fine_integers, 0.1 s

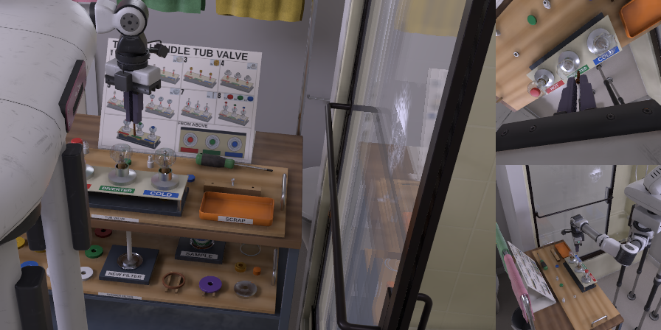R 578 -227 1075, -1 1 -100, -50 -87 0, 8. Base. Camera -644 -339 1700, 85 -10 -52, -8 -99 7
57772,-22718,107522,-30324,8071,153,751,0,0,0

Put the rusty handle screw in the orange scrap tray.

56748,-27465,106552,-30331,8082,157,492,-9,0,0
